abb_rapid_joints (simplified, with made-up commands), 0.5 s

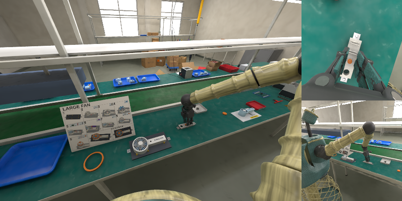R joints 136 47 19 118 -88 -59 -44, 635 -412 50, 4 -26 -97, -99 -14 0, 26. Torso joints 543. Head -10 36. Camera 136 -16 658, 80 -15 -58, -18 -98 0
MoveAbsJ [136.5,47.0,19.0,118.5,-87.9,-59.1,-43.8], v10, fine, tool0;
g_MoveTo 25.6;
Set_torso [543.2];
Set_head [-10.3,35.5];

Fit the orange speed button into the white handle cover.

MoveAbsJ [134.8,47.0,19.3,118.2,-89.3,-58.4,-42.8], v30, fine, tool0;
g_MoveTo 26.0;
Set_head [-10.2,35.5];
